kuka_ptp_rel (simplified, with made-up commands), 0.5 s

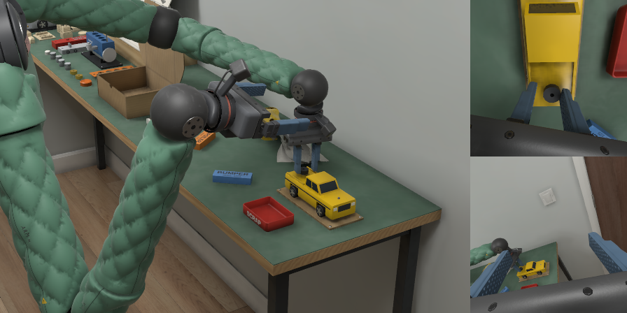R joints 8 16 45 144 -114 88 -3, 537 -464 442, 92 33 -20, 29 -93 -21, 110. L joints 67 23 -84 88 -111 86 -27, 796 -12 76, 0 0 -100, -100 3 0, 34. Torso joints 824. Base. Camera 71 -1605 935, 29 85 -43, 95 -32 0

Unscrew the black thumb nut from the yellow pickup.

R: PTP_REL {A1 0.00, A2 0.00, A3 -0.01, A4 -0.06, A5 -0.01, A6 -0.02, A7 -0.04}
L: PTP_REL {A1 0.08, A2 -0.07, A3 -0.05, A4 -0.08, A5 0.27, A6 0.13, A7 -0.84}
L: GRIP(11.6)
